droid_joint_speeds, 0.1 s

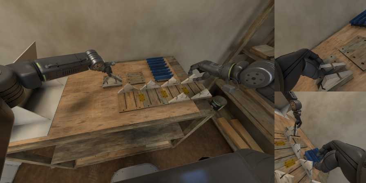R joints 120 107 -114 130 87 -37 -1, 437 -340 200, 38 17 -91, 82 38 42, 17, tips 13 25 104, 20 54 105, 6 54 105, -8 34 55, -18 33 50. L joints 95 23 -109 76 68 -47 70, 661 56 87, -1 -17 -98, -100 1 0, 7, tips 12 -29 104, 20 -48 105, 5 -49 105, -8 -34 52, -18 -33 48. Torso joints 720. Base. Head -11 50. Camera 129 -16 526, 63 -12 -77, -19 -98 0

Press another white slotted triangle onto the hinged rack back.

[0.00, 0.00, 0.00, 0.00, 0.00, 0.00, 0.00, 0.79, 0.000, 0.000, 0.000, 0.000, 0.000, 0.000, 0.000, 0.000, 0.000, 0.000, 0.000, 0.000, 0.000, 0.000, 0.000, 0.32, 0.05, 0.15, 0.11, 0.31, -0.30, -0.17, 1.00, 0.000, 0.000, 0.000, 0.000, 0.000, 0.000, 0.000, 0.000, 0.000, 0.000, 0.000, 0.000, 0.000, 0.000, 0.000, 0.000, 0.000, 0.000, 0.00, 0.00, 0.00]
